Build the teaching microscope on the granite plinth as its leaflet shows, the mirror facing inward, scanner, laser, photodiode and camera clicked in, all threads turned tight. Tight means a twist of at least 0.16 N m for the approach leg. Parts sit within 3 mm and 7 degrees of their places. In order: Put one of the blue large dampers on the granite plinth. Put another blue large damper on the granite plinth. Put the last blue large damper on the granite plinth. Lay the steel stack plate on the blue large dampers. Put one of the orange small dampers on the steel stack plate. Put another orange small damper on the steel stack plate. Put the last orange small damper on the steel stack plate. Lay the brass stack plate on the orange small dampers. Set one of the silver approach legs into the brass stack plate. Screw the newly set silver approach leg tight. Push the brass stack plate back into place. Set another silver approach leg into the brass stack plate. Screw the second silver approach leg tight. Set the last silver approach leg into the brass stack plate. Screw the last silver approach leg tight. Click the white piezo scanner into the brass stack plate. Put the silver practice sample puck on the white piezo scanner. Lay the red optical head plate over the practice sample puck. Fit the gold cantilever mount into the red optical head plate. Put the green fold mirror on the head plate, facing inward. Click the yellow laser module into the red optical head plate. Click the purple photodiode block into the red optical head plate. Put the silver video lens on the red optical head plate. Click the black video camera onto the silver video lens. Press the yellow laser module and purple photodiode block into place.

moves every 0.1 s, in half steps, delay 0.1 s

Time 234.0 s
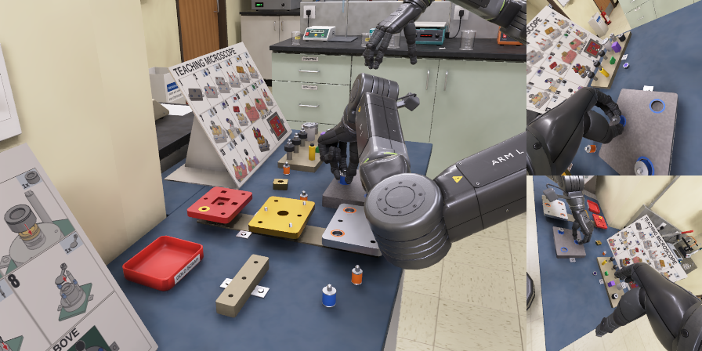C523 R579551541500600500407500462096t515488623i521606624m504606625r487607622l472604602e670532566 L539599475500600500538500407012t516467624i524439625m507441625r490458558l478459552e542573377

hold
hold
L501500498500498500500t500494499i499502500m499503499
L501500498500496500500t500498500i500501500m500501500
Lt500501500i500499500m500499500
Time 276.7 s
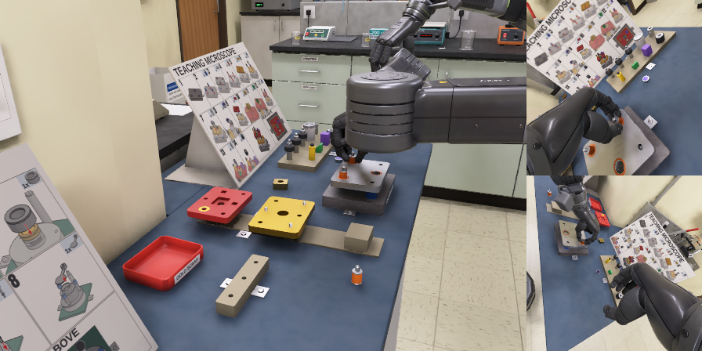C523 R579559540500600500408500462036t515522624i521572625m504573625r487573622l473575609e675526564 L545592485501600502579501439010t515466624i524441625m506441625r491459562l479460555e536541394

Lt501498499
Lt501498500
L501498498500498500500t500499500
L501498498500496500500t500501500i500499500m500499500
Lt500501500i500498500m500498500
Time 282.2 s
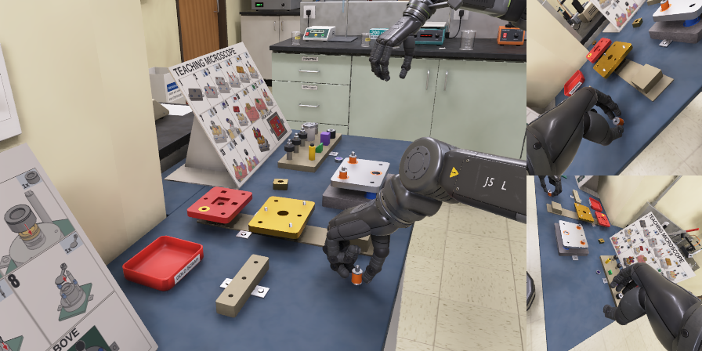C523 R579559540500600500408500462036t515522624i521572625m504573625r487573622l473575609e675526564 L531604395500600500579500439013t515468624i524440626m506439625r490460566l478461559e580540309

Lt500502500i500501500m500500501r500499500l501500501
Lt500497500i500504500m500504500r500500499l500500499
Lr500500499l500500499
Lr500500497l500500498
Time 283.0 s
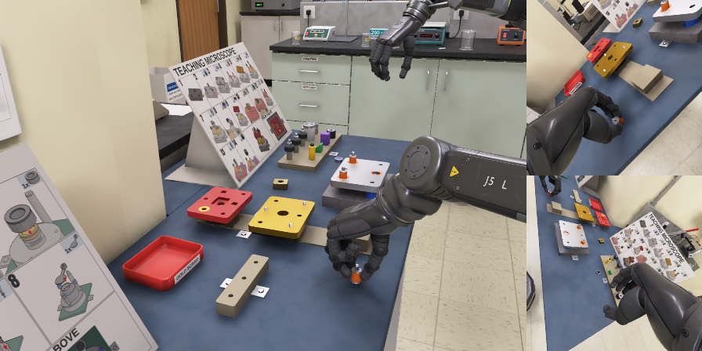C523 R579559540500600500408500462036t515522624i521572625m504573625r487573622l473575609e675526564 L531603395500600500579500439010t515466624i523442625m507441625r490460563l478460557e580540309

L480456554i500502500m500501500
L480460581r500500499
L484470597e406496572
L500476606e405496584
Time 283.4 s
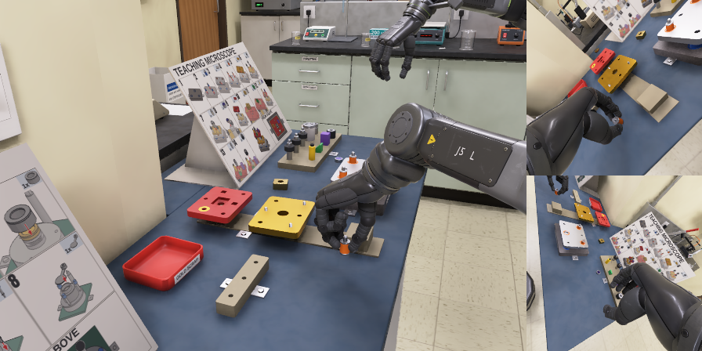C523 R579559540500600500408500462036t515522624i521572625m504573625r487573622l473575609e675526564 L527595405500600500579500439010t515467624i524442625m507442625r490459562l479460556e570541315

L516478607e414498589
L534482604e424500590
L542480601e430496601
L550480594e440494599
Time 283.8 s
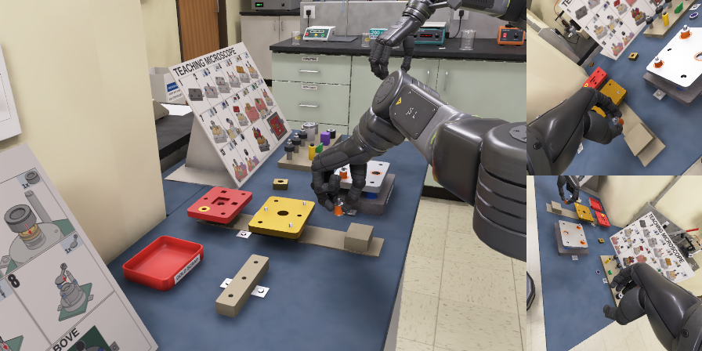C523 R579559540500600500408500462036t515522624i521572625m504573625r487573622l473575609e675526564 L529590428500600500579500439009t515467624i524442626m507442625r490459561l479460556e551540334

L557480593e446492607
L565478586e457488613
L569480582e464488612
L565480581e474486612
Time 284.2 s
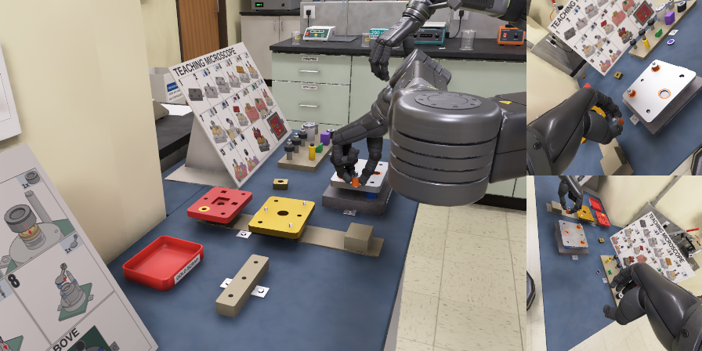C523 R579559540500600500408500462036t515522624i521572625m504573625r487573622l473575609e675526564 L541586448500600499579500439009t515467624i524442626m507442625r490459561l479460556e539539356

L558488580e482490612
L541500568501500498500
L523514549
L509522526
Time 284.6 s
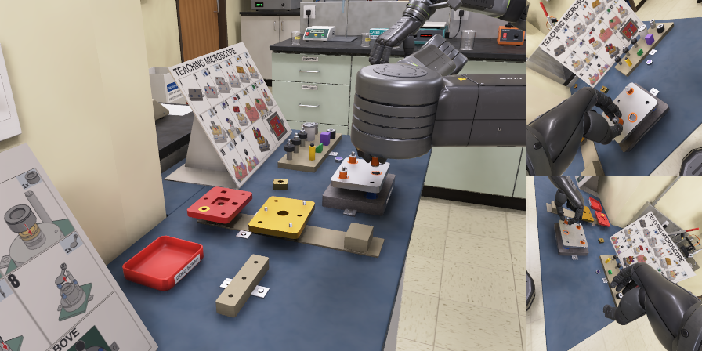C523 R579559540500600500408500462036t515522624i521572625m504573625r487573622l473575609e675526564 L553584465500600500579500439009t515467624i524442626m507442625r490459561l479460556e535537380

L504520511
L502510501
L501502498
hold
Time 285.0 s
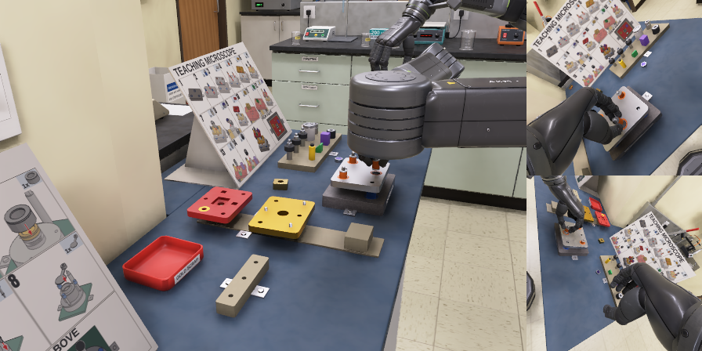C523 R579559540500600500408500462036t515522624i521572625m504573625r487573622l473575609e675526564 L554588470500600500579500439009t515467624i524442626m507442625r490459561l479460556e535539384

hold
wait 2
L502498494
hold
hold
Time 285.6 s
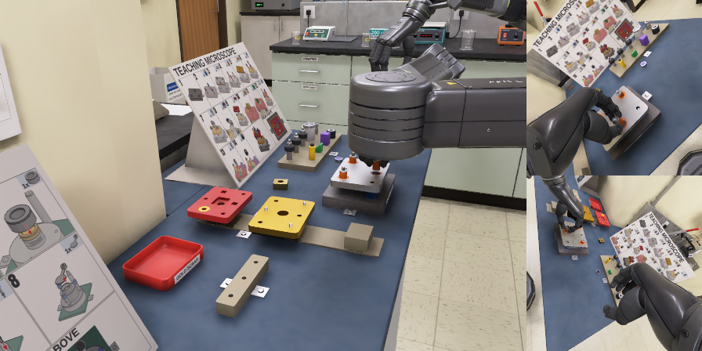C523 R579559540500600500408500462036t515522624i521572625m504573625r487573622l473575609e675526564 L554588469500600500579500439009t515467624i524442626m507442625r490459561l479460556e535540384

hold
L501502496
L503504497
L503506497502500501500
L503506497
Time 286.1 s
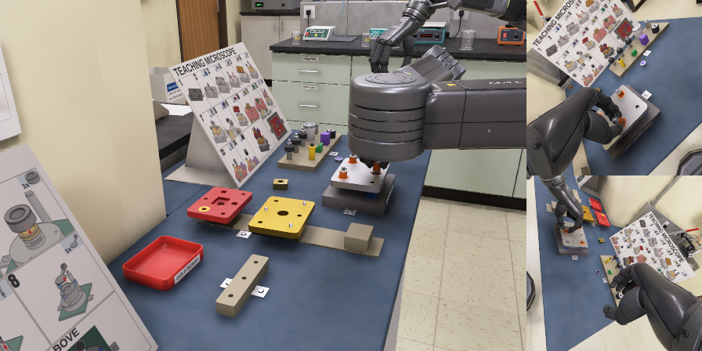C523 R579559540500600500408500462036t515522624i521572625m504573625r487573622l473575609e675526564 L555589469500600500579500439009t515467624i524442626m507442625r490459561l479461556e535540384

L501506496
L500504497
L501506498
L501508498
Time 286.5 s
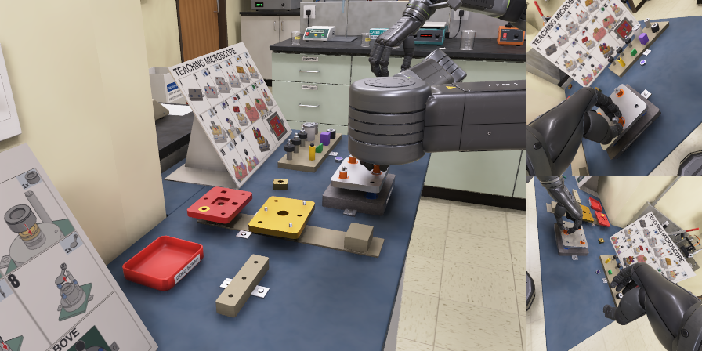C523 R579559540500600500408500462036t515522624i521572625m504573625r487573622l473575609e675526564 L555590469500600501579501439009t515466624i524442626m507442625r490459561l479460556e535541384

hold
hold
Lt501498500m499502499
hold
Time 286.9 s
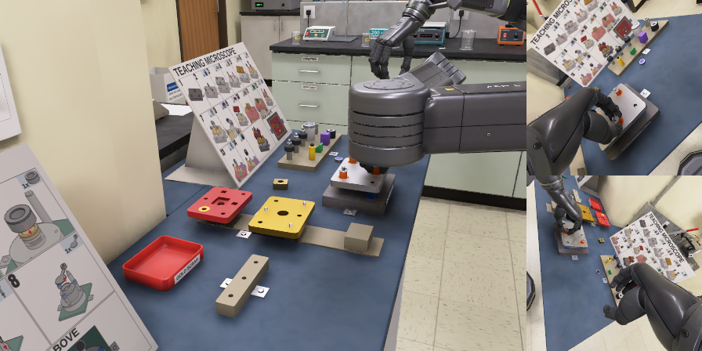C523 R579559540500600500408500462036t515522624i521572625m504573625r487573622l473575609e675526564 L555592469500600501579501439009t515466624i524442626m507441625r490459561l479460556e535542384

hold
L500498497500498500500t500499500i500501500m501500500
L500498497500496500500t500500499i500499500m501499500
Lt500501500i500498500m501498501
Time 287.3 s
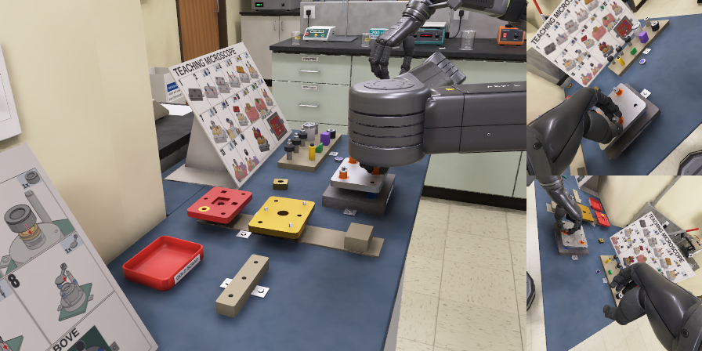C523 R579559540500600500408500462036t515522624i521572625m504573625r487573622l473575609e675526564 L555592469500600501580501439010t515467624i524442626m506442625r490459561l479460556e535542384

L501498498500498500500t500502500i500498500m500497500
Lt500503500i500497500m500497500
L500494497t500506500i500493500m500493500r500500501l500500501
L500476497500502500500t500508500i500491500m500492500r500500502l500500502
